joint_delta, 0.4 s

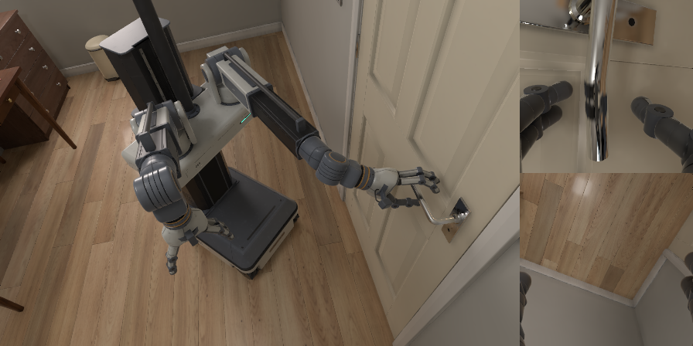R joints 30 116 158 0 -115 -102, 505 -428 1066, 1 0 -100, 31 95 0, 126, tips 0 -75 146, 12 74 147, -12 74 147. L joints -24 94 240 -59 -58 76, 851 12 1007, 81 44 -40, -28 -31 -91, 54, tips 0 30 145, 12 -36 146, -12 -46 146. Torso joints 548. Camera 894 -535 1730, -48 42 -77, 78 60 -15

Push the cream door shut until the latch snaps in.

R501500500500500500500 L455532467499446494570t500543502i500467502m500473501
